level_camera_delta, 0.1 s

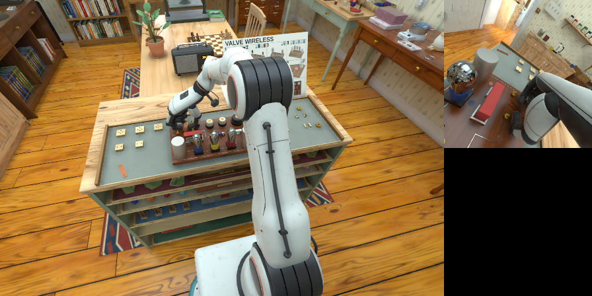R -161 645 635, -3 100 0, -99 -3 -15, 8, tips 25 45 154, 25 88 156, 9 62 105, -14 57 94, -30 55 85. Base. Camera 673, 0 77 63, 100 0 0

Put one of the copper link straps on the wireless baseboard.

R501503500500500500495t500502500i501495500m500500500r500500500l500500499 B500500500
